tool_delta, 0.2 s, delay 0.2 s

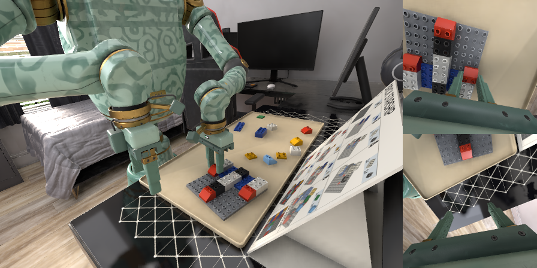R -132 236 326, -1 100 1, 60 1 -80, 80. L 18 334 492, 0 100 1, -59 -1 80, 30. Base. Camera 372, -3 42 91, 100 7 0

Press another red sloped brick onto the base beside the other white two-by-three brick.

R500500500 L500500517500500500470 B500500500
